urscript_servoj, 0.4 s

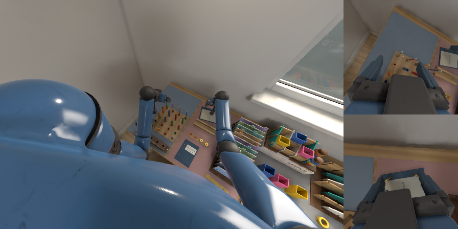R joints -17 35 61 -4 -74 11, 698 -39 824, 38 4 -92, 11 -99 0, 94. L joints 15 2 129 9 -97 -3, 510 300 943, 57 0 -82, 13 -99 9, 94. Torso joints 645. Base. Camera 92 29 1555, 47 22 -86, 43 -90 0
servoj([-0.3020, 0.6123, 1.0659, -0.0723, -1.2937, 0.1941]) # right
rq_move(0) # right
servoj([0.2702, 0.0367, 2.2463, 0.1533, -1.6957, -0.0503]) # left
rq_move(0) # left
set_torso([0.645])
set_base([0.000, 0.000, 0.0000])

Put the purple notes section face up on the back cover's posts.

servoj([-0.3052, 0.5924, 1.1670, -0.0729, -1.3832, 0.1904]) # right
servoj([0.2701, 0.0373, 2.2450, 0.1531, -1.6954, -0.0503]) # left
set_base([0.000, 0.000, 0.0002])
